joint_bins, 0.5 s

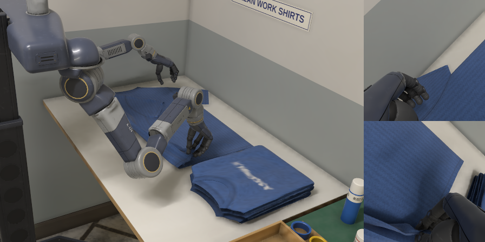R joints 38 39 -59 90 27 -93 25, 495 -185 838, -34 0 -94, 94 1 -34, 0, tips 15 36 125, 21 50 126, 3 52 127, -13 47 122, -27 49 110. L joints 43 52 -51 68 47 -57 -12, 667 290 901, 17 -4 -98, -95 25 -18, 40, tips 15 -19 124, 21 -74 125, 4 -74 125, -12 -75 122, -27 -77 109. Torso joints 578. Base. Camera -302 -1289 1692, 49 73 -47, 85 -53 7

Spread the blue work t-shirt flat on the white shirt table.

128 128 128 128 128 128 128 0 128 128 128 128 128 128 128 128 128 128 128 128 128 128 128 141 113 121 157 115 104 140 105 128 128 128 128 128 128 128 128 128 128 128 128 128 128 128 128 128 128 128
